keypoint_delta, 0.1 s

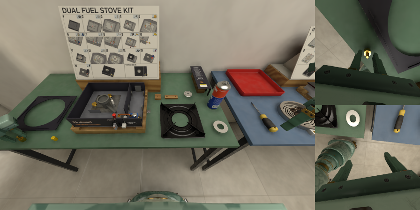R 429 289 180, 0 100 0, 94 0 34, 92. L -673 512 227, 0 100 0, 71 0 71, 30. Base. Head 0 50. Camera 545, 0 76 64, 100 0 0

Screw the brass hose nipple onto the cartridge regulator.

L500501499479499479521499522 B500500500
